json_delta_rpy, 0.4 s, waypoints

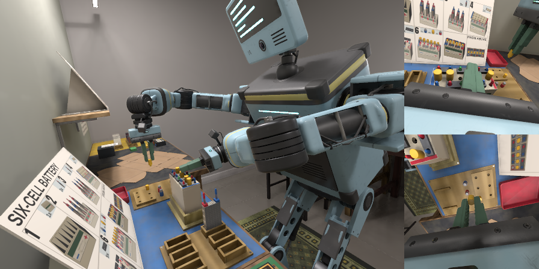R 564 -261 175, 0 1 -100, 100 0 0, 12. L 480 -109 159, 95 -24 -22, -24 -97 0, 0. Base. Camera 675 485 408, -41 -88 -22, -89 44 -10

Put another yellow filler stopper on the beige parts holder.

{"right": {"position": {"x": 18.8, "y": -27.7, "z": -90.9}, "rotation": {"roll": -0.2, "pitch": -0.2, "yaw": 0.0}, "grip": 0.00}, "left": {"position": {"x": 0.3, "y": 0.5, "z": -13.4}, "rotation": {"roll": 1.0, "pitch": 2.4, "yaw": -0.1}}, "base": {"forward": 0.1, "left": 0.0, "turn_left": 0.0}}
